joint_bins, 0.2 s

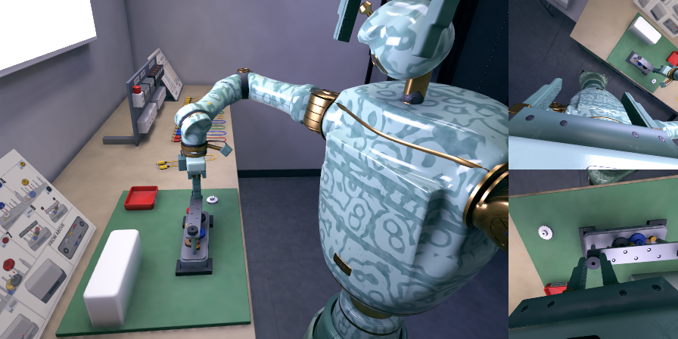R joints 109 76 -108 122 -122 100 27, 389 -357 136, 1 0 -100, 22 98 0, 24. L joints 170 22 -101 82 -91 144 -173, 298 106 595, 17 0 -98, 0 -100 0, 110. Torso joints 330. Base. Camera 594 389 631, -40 -78 -48, -90 44 4

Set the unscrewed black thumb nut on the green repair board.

130 127 126 127 129 128 50 33 128 128 128 128 128 128 128 255 128 128 128 128
